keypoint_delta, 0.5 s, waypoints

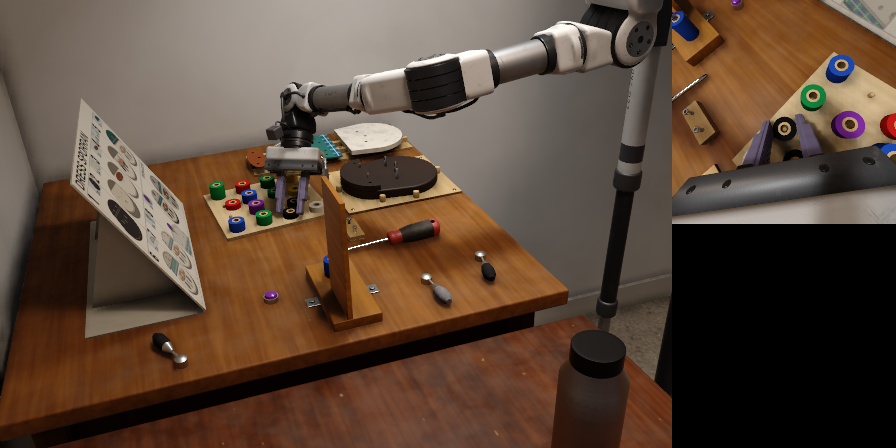R -137 633 1250, -14 79 -59, -97 1 24, 32. Base. Camera 659, -3 48 88, 100 7 0

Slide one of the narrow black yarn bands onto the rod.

R500500500496500501505501499 B500500500
